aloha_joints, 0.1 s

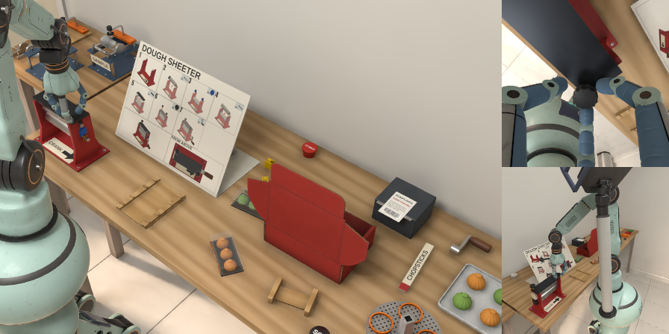R joints -27 -7 136 -5 44 108, 254 131 1031, 0 0 -100, 21 -98 0, 35, tips 0 -32 146, 20 11 147, -18 11 146. Torso joints 282. Base. Camera -561 -1027 2076, 60 41 -69, 56 -83 0
[-0.471, -0.118, 2.367, -0.080, 0.776, 1.880, 0.25, 0.000, -0.032, 0.146, 0.020, 0.011, 0.147, -0.018, 0.011, 0.146, 0.282, 0.000, 0.000, 0.000]

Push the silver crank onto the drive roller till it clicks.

[-0.469, -0.127, 2.366, -0.079, 0.786, 1.877, 0.25, 0.000, -0.032, 0.146, 0.020, 0.011, 0.147, -0.018, 0.011, 0.146, 0.282, 0.000, 0.000, 0.000]
